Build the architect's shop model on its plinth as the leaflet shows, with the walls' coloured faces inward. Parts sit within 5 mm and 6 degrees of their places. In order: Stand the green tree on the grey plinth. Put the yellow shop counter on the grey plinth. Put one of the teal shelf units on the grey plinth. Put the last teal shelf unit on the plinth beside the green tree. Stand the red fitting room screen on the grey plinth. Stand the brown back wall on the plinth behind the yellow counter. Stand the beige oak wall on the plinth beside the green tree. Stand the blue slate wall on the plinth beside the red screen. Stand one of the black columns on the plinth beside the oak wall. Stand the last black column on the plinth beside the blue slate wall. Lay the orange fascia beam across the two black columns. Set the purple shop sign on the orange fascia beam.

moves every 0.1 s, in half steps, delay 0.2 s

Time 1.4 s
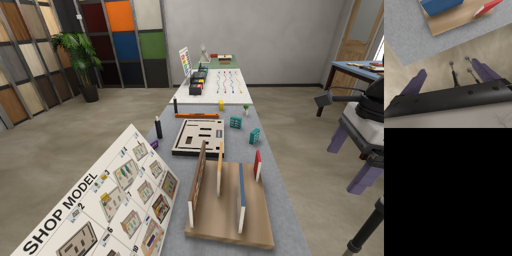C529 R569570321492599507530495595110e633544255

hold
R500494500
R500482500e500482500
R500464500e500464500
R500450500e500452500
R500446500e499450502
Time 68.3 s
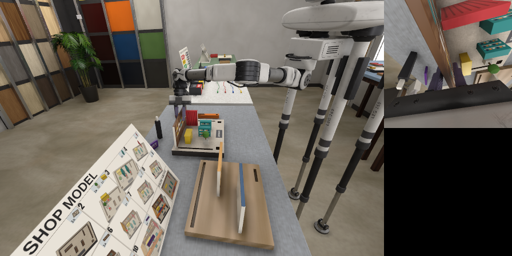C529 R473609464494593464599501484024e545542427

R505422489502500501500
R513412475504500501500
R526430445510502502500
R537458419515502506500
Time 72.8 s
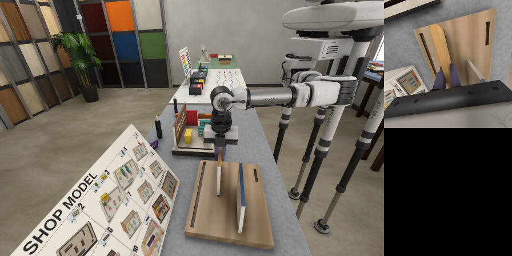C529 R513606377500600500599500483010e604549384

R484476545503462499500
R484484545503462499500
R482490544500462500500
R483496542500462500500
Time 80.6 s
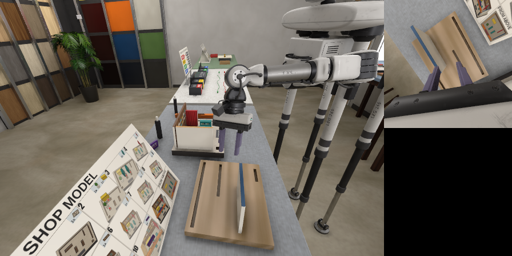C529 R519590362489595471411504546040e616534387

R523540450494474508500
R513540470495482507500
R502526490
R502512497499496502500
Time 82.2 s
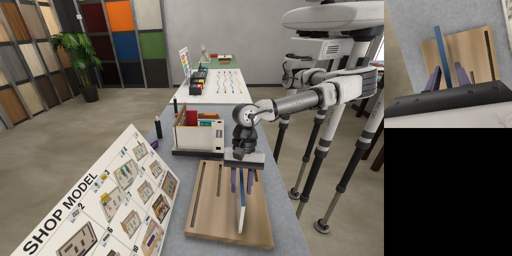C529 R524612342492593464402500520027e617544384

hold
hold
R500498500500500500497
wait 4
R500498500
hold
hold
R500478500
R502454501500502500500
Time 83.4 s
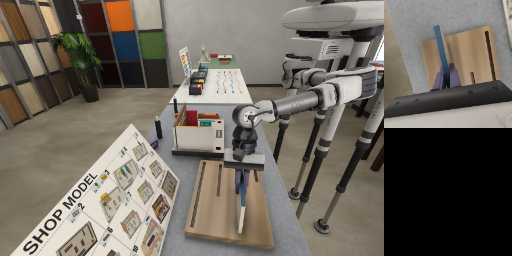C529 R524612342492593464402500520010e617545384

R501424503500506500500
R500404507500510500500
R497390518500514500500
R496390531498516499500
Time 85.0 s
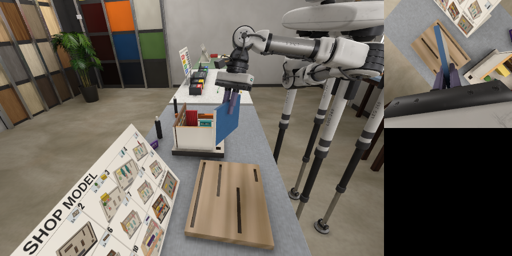C529 R519565389475592470423500564010e621529388

R488500616500532500500
R488500616500530500500e457504502
R488500616502530501500e439528497
R486500615502530501500e432528499
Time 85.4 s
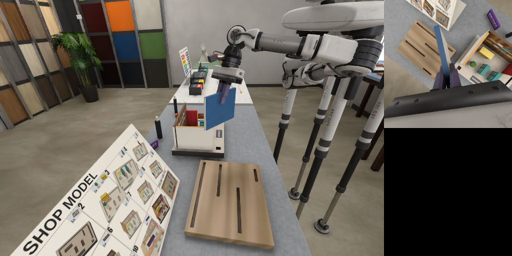C529 R516565413470592476438500579010e615527389

R486500615500532500500e433508509
R486498615500530500500
R488500616500530500500
R488502616502530501500
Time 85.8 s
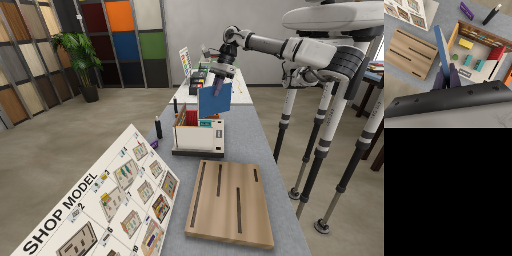C529 R513565436465592483457500590010e602531390

R486510615502530501500
R486514615501528503500e415516531
R486524612499526502500e406532534
R485534609500526500500e409530539
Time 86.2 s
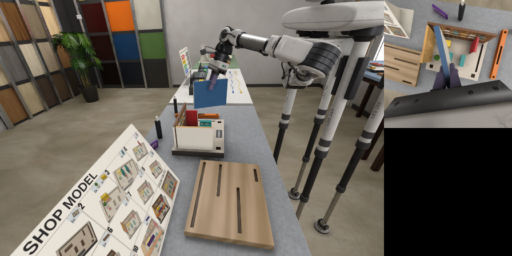C529 R510566460462592491476500597010e589528395

R483548602500524500500
R483558595502524501500
R483574581502524501500
R483586566502522501500
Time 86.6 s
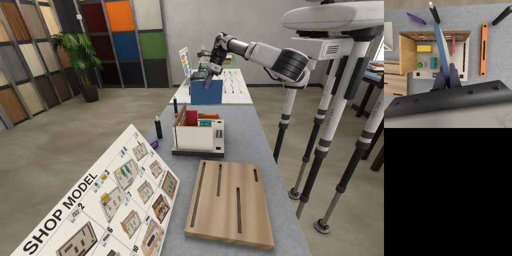C529 R507573482460592497494500600010e571533403

R484596547502520501500
R486596531500516500500
R490582515500512500500
R494560505
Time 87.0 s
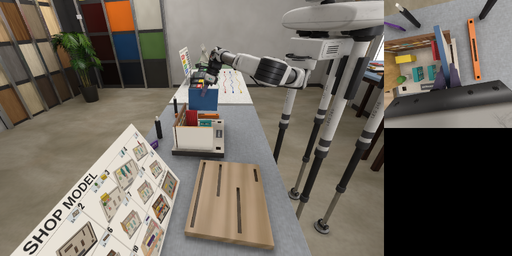C529 R503590497460591504510500600010e560540409

R498532499502504501500
R501512498
R501500498500500500500
hold
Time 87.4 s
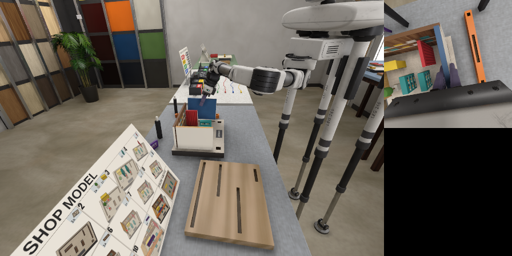C529 R502603499460591507516500599010e558546410

hold
R497500501
R494504501
R493506500
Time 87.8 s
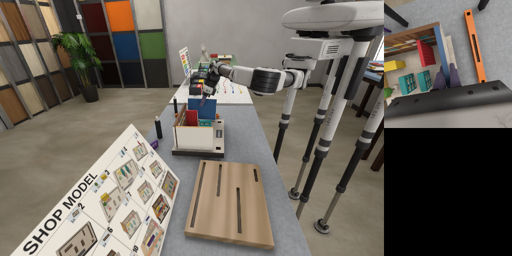C529 R502603499460591507516500599010e558546409

R496508499
R500508500
R502508501
R503508499
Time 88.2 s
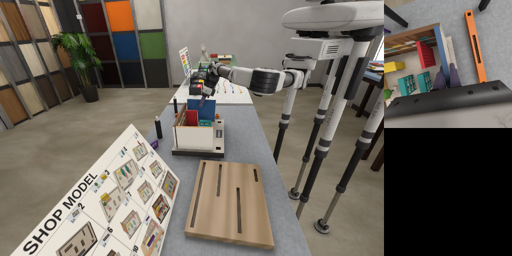C529 R501605499460591506515500599010e557547410

R504506498
R506506499
R503506499
R502508501499500497500
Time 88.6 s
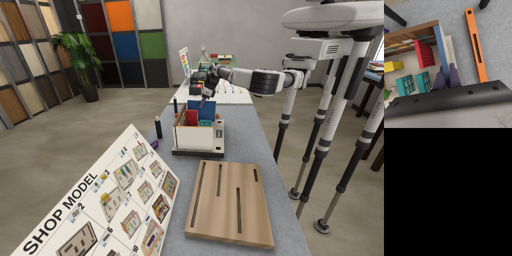C529 R501606499460591506516500599010e557548410

R500508500
R497508501499500494500
R496508499500500493500
R494508501500500493500
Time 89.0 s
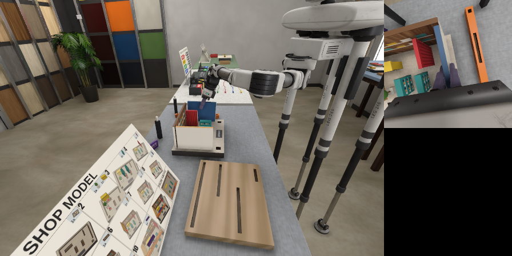C529 R501608499460592506516500599010e557549410

hold
R499500502498500499500
hold
hold
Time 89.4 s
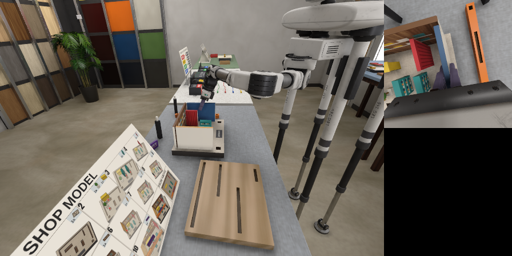C529 R500610499464593506516499599010e556550411

R500500500500500500514
hold
hold
hold
hold
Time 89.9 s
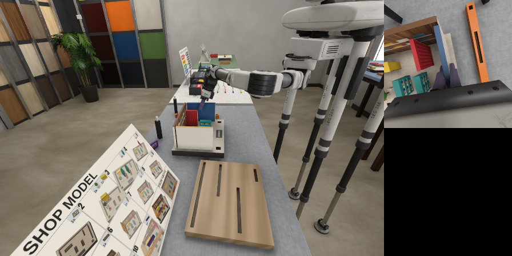C529 R500610499464593506516500599010e556549411

hold
hold
hold
hold
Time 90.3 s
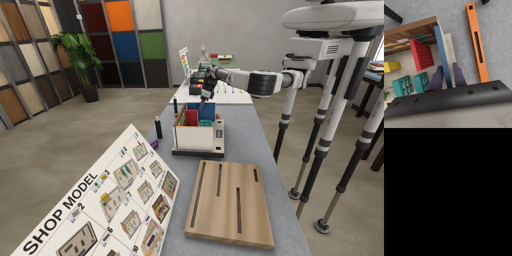C529 R500610499464593506516500599024e555549411

hold
R500502500
hold
hold
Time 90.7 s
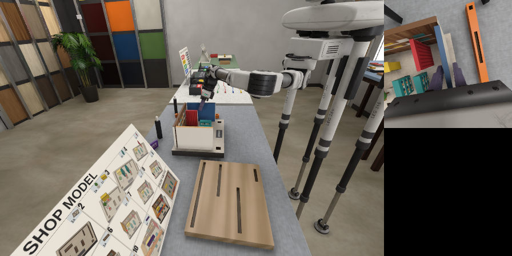C529 R500610499464593506516500599024e555549411

hold
hold
hold
hold
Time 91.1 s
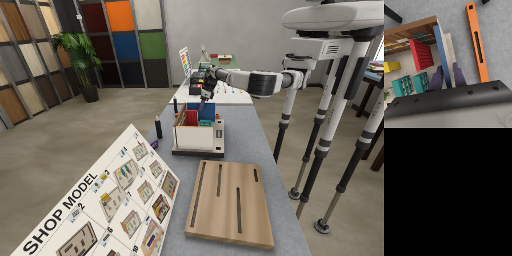C529 R500610499464593506516500599024e555549411

R500476500
R499450502500500500528
R493422510500498500500
R484414523500496500500
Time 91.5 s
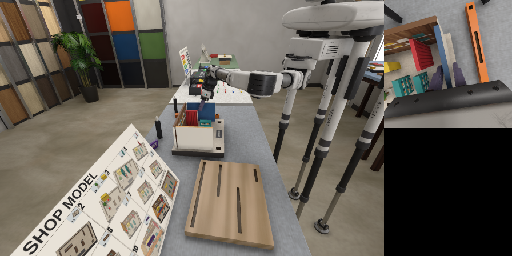C529 R500609499464593506516500599024e556549411

R463432550500492500500
R445460576503490499500
R433484593504488498500
R431494596506488499500
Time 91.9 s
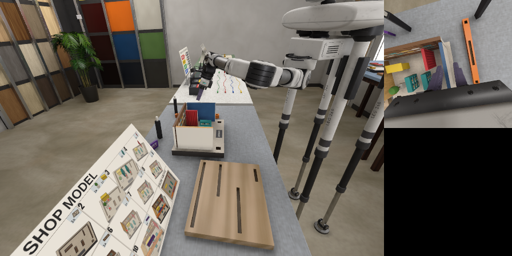C529 R497593503464593505513500599033e553541416

R431498596504486501500
R431500596503484502500
R431504596501484503500
R431510593498484503500
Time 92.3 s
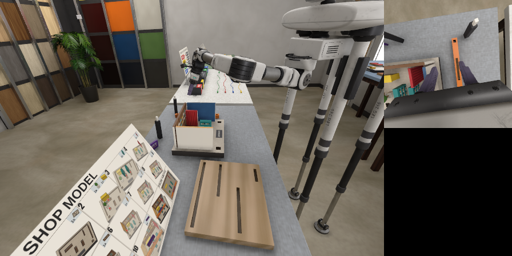C529 R484591522465593505504496600052e541540436

R434522588495486504500
R441536578494488505500
R458546554497490505500
R476546527
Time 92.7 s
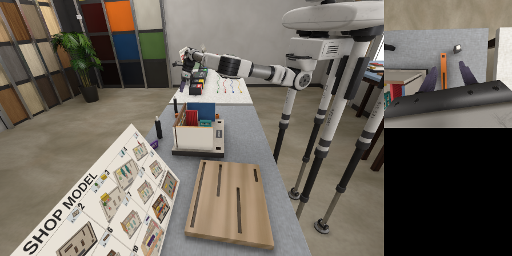C529 R470592541463593500493498600052e533542461

R490532508
hold
hold
hold
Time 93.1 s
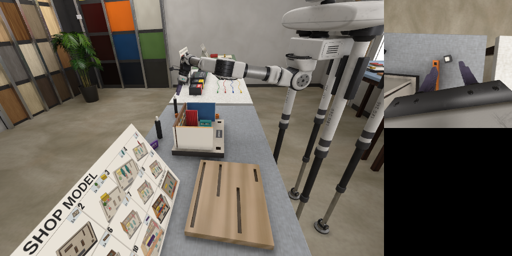C529 R464600549462592496489499599052e532546472

R490522500
R483544500
R476564500
R473564496500500500464
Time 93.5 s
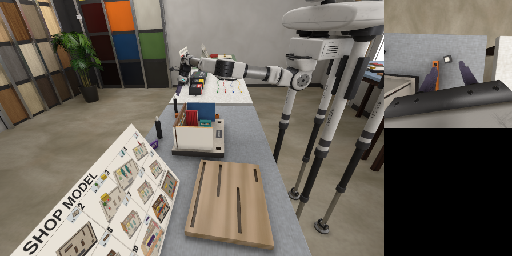C529 R464602549461592496489499599052e532547472

R476554496
R484538499
hold
R498506499
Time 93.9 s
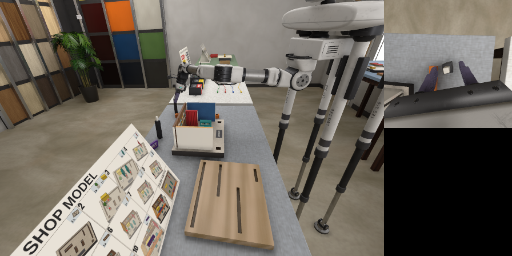C529 R459614548462592496489499599052e531554474

hold
R500500500
hold
hold
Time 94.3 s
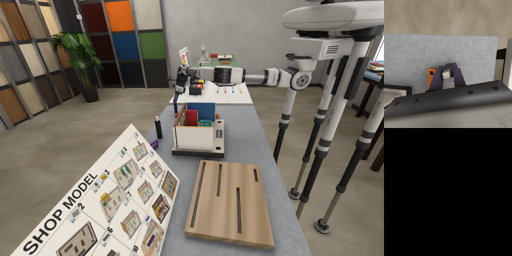C529 R458616548462592496489499599021e531555475

R500500500500500500493
R500500500500500500504
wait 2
R500478500
R501450498
R502416494500502500500
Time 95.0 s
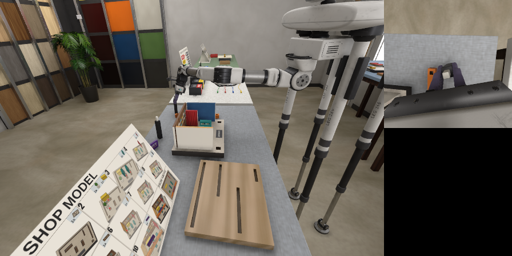C529 R458616548462592496489499599021e531555475

R506398487500504500500
R512388476498504499500
R518388466498504499500
R524396451500504500500e512452448
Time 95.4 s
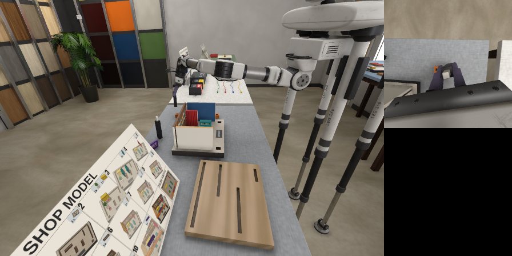C529 R459599547461592497491499600021e531548473

R530406438500504500500
R538422424500504500500
R543432413500504500500
R550450403498506499500
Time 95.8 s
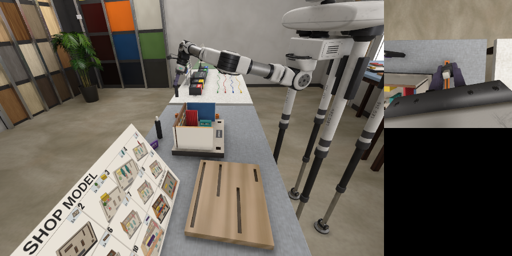C529 R464579536461592498493499600021e534538463

R552464397499506497500
R553478396499506497500
R554488394501504498500
R554496394500504500500
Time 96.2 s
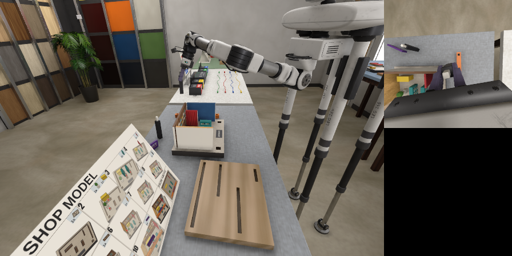C529 R474569517461592499497500600021e541531443

R555500392500506500500
R555502392499506497500
R555502392499506497500e571522408
R554502394501506498500
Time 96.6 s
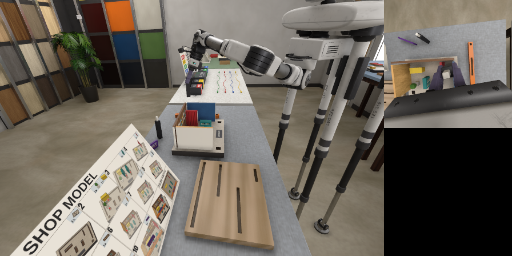C529 R485568495461592501501500600021e553530421

R552502393500506500500
R554502394500506500500
R554504394
R554506394501504498500
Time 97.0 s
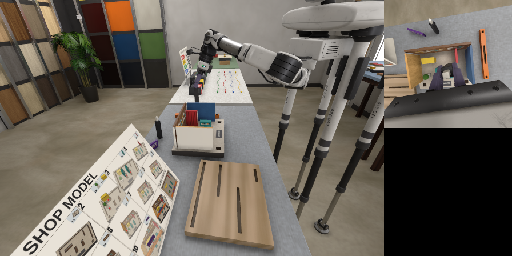C529 R496568474461592502505500600021e569535403

R551512394499506497500
R550520396498506499500
R549530398500504500500e594558458
R546544403500504500500
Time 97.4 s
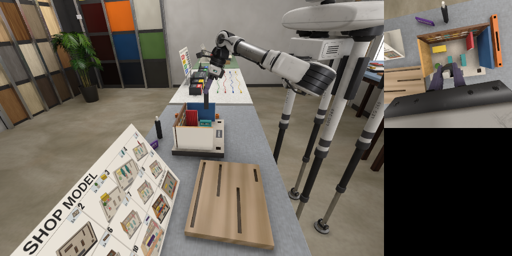C529 R507569452462592504509500600021e589542390

R541558409500504500500
R532578422498504499500
R523592435500504500500
R509602455500504500500
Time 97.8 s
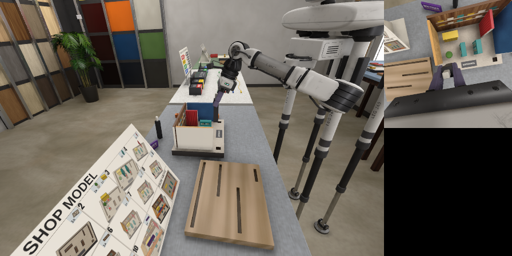C529 R516579433461592505512500599021e608554383

R502604472500504500500
R498588489
R497564498
R497534501
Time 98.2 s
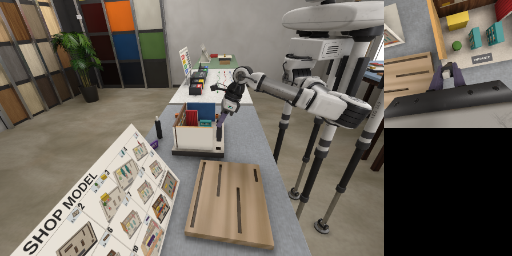C529 R518600424462592506515500599021e619568382

R498514499
hold
hold
hold
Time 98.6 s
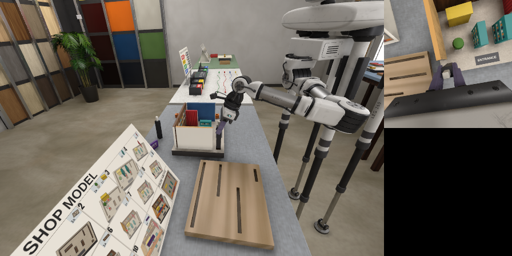C529 R517607424462592506515500599021e620573382

R500502500
R500504500499500497500
R500506500
R500506500
R500508500
R500510500
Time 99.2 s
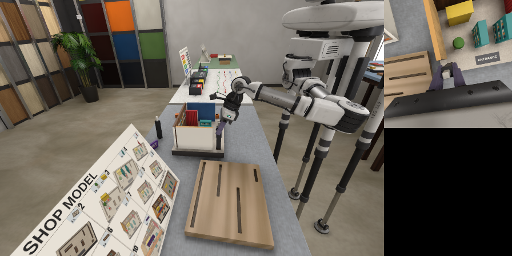C529 R517607424463593505515500599021e619572382

R500510500
R500510500
R500512500
R500512500
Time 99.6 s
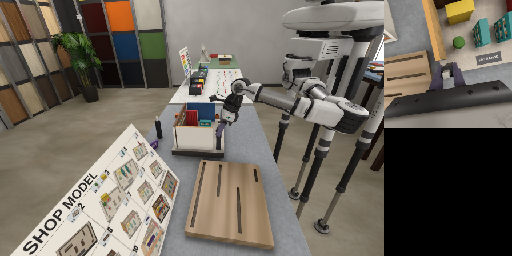C529 R517609424463593505515500599021e619573382

R500510500
R500506500
hold
hold
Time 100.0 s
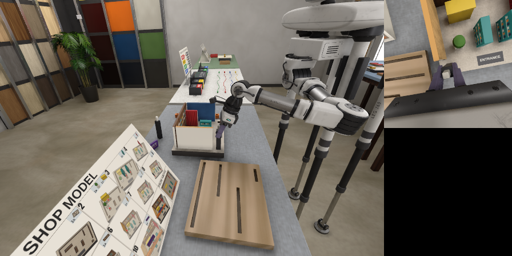C529 R517611424463593505515500599021e620575382

R500500500500502500515
hold
hold
hold
hold
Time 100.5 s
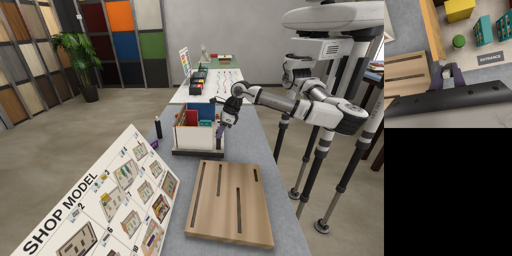C529 R517612424463593506516500599021e620575383

hold
hold
hold
hold
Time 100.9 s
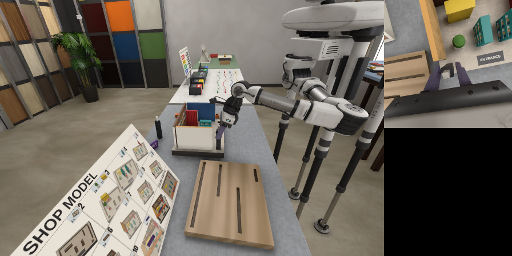C529 R517612424463593506516500599036e620575383

hold
hold
R500478500
R501454498
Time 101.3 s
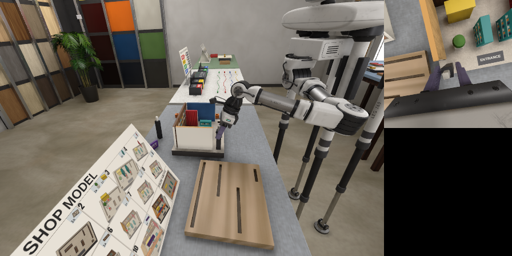C529 R517612424463593506516500599036e620575383

R501424498
R501408503e485454497
R493398514496504499500e464440499
R484406530491506496500e447432502
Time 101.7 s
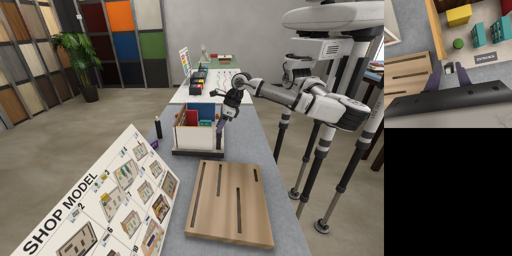C529 R517601424463593506516500599036e619570382

R471430556488510496500
R463456579486510495500
R453480592488512496500
R453496596490512498500
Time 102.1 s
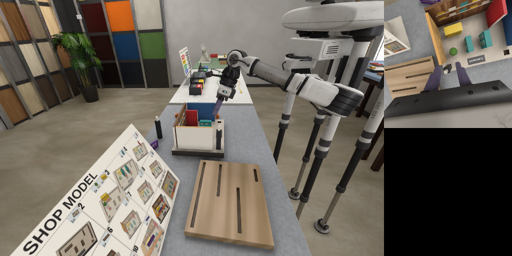C529 R513584432465594502521506598036e609557383

R451506595491512499500
R456512589493510500500
R467522565496508499500
R481528538497504498500
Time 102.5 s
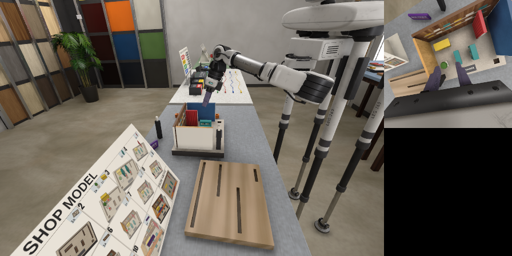C529 R504583451467594497529513595036e589548389

R493520514498502499500
hold
R500500500
hold
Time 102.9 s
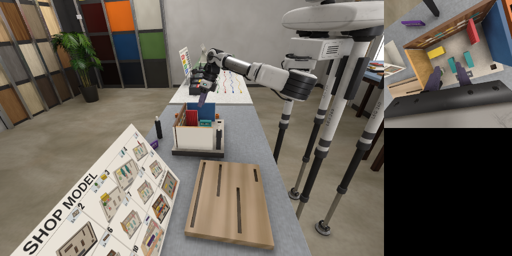C529 R500587459468595496531514594036e579547394

hold
B500502500
B502506500
B506511500
B509517500
B512523500
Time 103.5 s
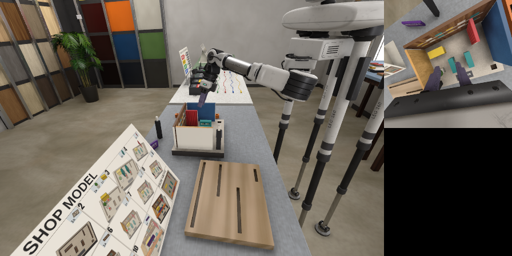C529 R500587458467594496532515594036e579547393

B515529500
B517534500
B519538500
B520541499
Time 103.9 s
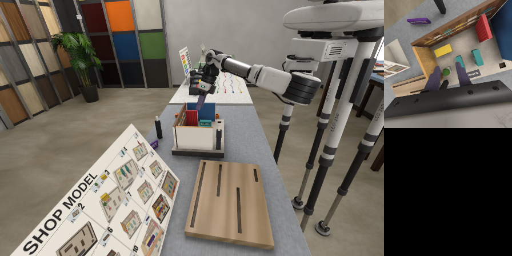C529 R497587449467594496532515594036e576547383

B522543499
B522544500
B523545500
B523545500
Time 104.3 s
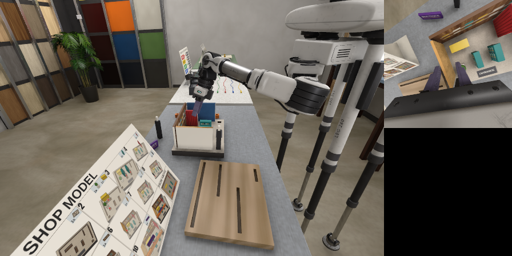C529 R492587431467594497532514594036e571547366

B522544499
B521541500
B519538500
B518535500
